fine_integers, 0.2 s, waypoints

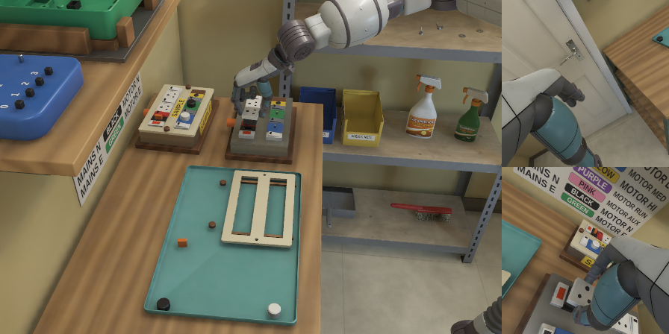R 733 -465 131, 0 0 -100, 100 -9 0, 24, tips 21 27 153, 22 87 155, 9 55 79. L 459 575 291, 0 0 -100, -100 0 0, 119, tips 21 14 152, 30 -130 154, 6 -130 154. Base. Camera 580 802 953, 9 -77 -63, -99 -12 1
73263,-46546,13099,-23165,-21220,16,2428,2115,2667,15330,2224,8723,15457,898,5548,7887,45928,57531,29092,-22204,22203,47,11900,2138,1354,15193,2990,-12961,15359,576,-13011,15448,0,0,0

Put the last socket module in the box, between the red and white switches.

74119,-50874,12100,-22447,-22051,-96,903,2286,4366,15023,2420,7139,15079,900,5522,7894,45944,57543,29029,-22211,22210,72,11900,2138,1354,15193,2990,-12961,15359,576,-13011,15448,-1,0,1
